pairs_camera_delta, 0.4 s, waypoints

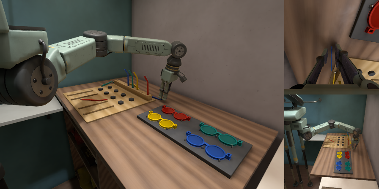R 120 5 795, -18 86 48, -65 27 -72, 20. Base. Camera 1135, 3 -93 -37

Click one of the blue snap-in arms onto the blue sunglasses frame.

position x=-2 y=+11 z=+7 grip=-20
